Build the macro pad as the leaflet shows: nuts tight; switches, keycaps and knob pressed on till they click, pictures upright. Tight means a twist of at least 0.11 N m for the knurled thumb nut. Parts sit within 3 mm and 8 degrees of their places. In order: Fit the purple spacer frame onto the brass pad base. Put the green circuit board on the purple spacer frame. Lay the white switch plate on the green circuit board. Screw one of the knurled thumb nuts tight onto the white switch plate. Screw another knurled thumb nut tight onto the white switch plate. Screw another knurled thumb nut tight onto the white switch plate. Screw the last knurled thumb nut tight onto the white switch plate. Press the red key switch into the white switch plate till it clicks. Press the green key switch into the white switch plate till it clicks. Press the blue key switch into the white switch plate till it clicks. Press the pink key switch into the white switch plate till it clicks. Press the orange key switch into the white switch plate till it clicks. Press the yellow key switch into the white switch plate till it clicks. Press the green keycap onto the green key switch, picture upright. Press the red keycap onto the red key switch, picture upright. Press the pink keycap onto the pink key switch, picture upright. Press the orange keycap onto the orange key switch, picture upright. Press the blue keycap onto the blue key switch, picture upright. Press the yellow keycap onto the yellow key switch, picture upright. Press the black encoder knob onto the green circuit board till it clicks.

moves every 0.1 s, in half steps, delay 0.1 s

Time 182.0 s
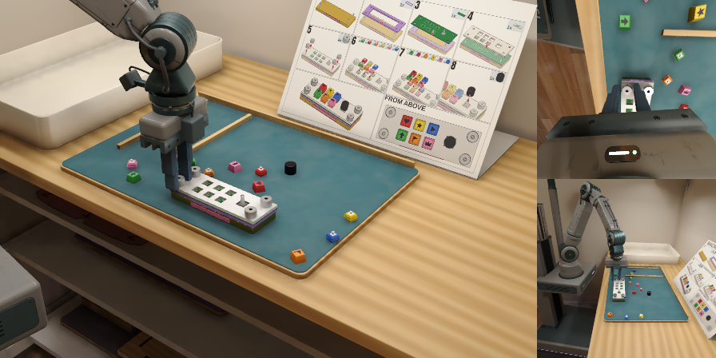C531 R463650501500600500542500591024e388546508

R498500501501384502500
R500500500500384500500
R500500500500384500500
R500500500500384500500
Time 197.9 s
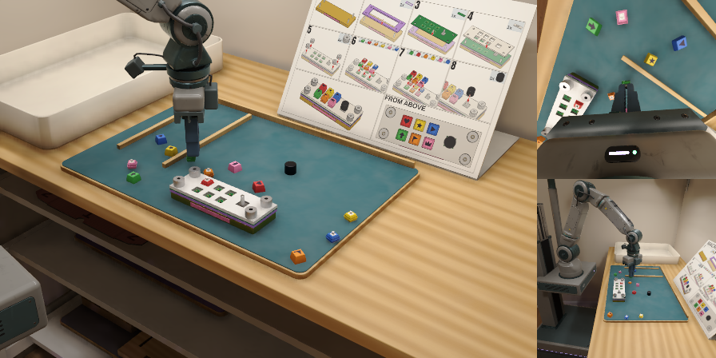C531 R466649526500600500497500600003e401544493

R518454404500564500500
R518478392498574501500
R517498399498568501500
R515508419498554501500
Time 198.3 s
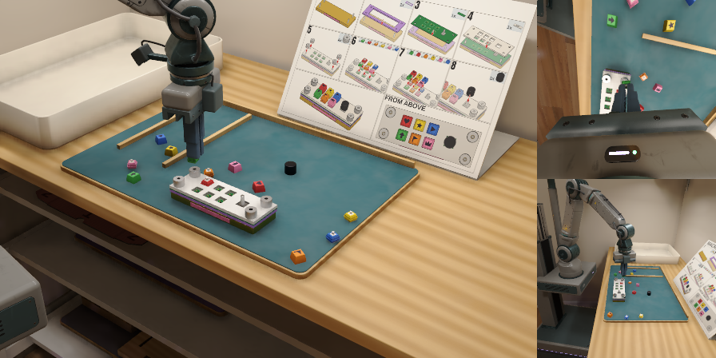C531 R469642506500600500542500591003e396541486

R510516450499534498500
R505518476499516498500
R500514493500506500500
R501508497
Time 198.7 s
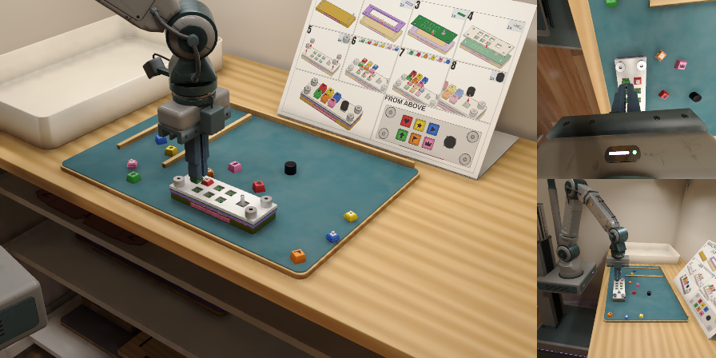C531 R471645497500600500560500580003e397541484

hold
hold
hold
R500504500
R500508500
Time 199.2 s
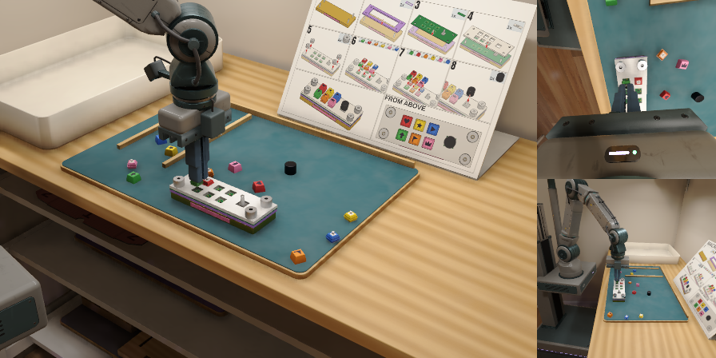C531 R471645497500600500560500580003e397541484

R500512500
R499514498
R499514498
R500514500
